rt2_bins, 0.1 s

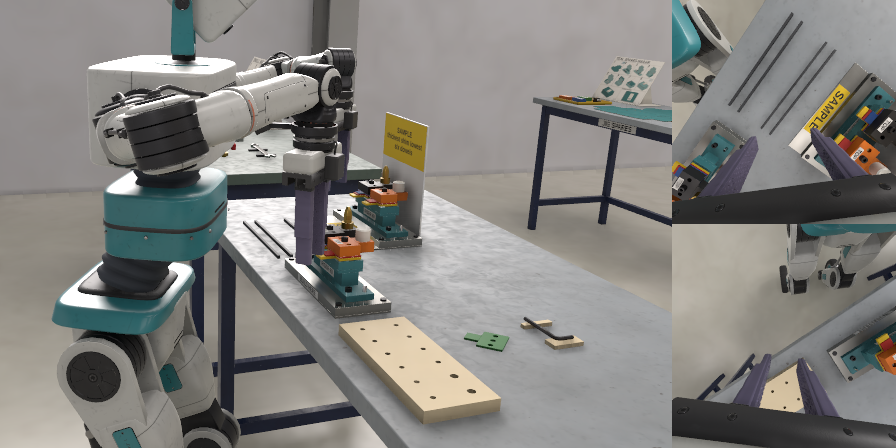R 339 -254 161, 1 1 -100, 27 96 1, 42. L 330 280 152, 0 0 -100, 30 95 0, 87. Base. Camera 455 -1417 546, -6 96 -28, 100 8 5

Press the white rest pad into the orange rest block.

0 126 122 126 128 128 125 170 128 128 128 128 128 128 82 128 128 128
